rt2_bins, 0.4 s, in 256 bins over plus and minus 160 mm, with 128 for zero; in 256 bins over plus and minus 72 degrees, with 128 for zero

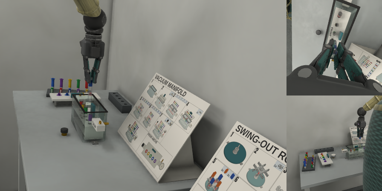R 648 -271 237, 0 1 -100, 99 -14 0, 11. Camera 124 -1521 576, 51 82 -28, 86 -50 10

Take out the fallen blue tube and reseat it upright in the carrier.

0 122 118 79 128 128 128 238
